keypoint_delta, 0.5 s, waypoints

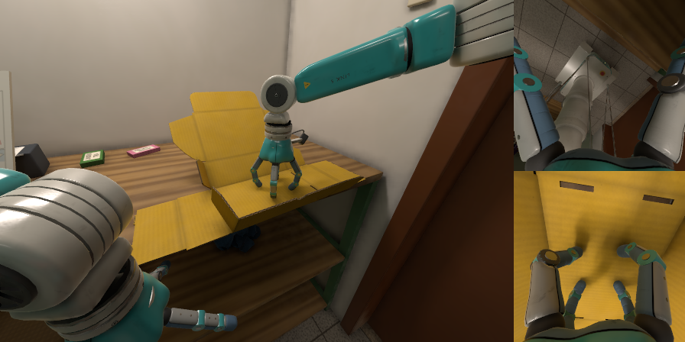R 47 237 376, 0 100 0, -17 0 -99, 67, tips 0 -39 123, 41 0 123, 0 41 123, -39 0 123. L -135 304 85, 1 100 0, -21 0 98, 126, tips 0 105 99, 104 0 100, 0 -104 100, -104 0 100. Base. Head -16 28. Camera 1102, 0 47 89, 100 0 0

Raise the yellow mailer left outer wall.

R506516497497501495498500504t500500500i515500502m500496500r499500501 L488446500528494514527503514t500501499i501500498m500499498r498500498 B500500500
